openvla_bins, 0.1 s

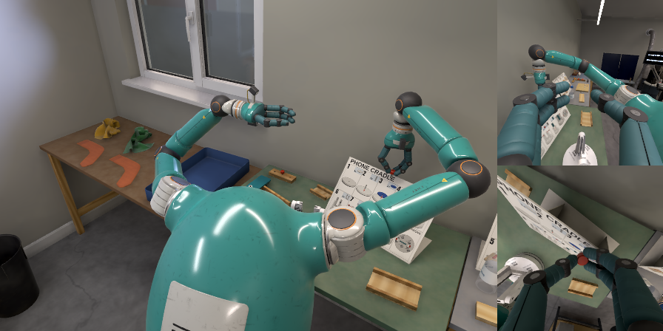R 483 14 1131, 2 85 53, 98 8 -16, 7, tips 0 -11 145, 12 12 146, -12 13 147. L 115 -137 1005, 87 25 -42, -49 45 -75, 31, tips 0 24 146, 12 -24 147, -12 -23 146. Base. Camera 855, -2 -85 -52

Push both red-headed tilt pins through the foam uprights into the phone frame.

128 128 128 128 128 128 0 128 128 128 128 128 128 128 128 128 128 128 128 128 128 128 62 128 128 128 128 128 128 128 128 128 127 125 117
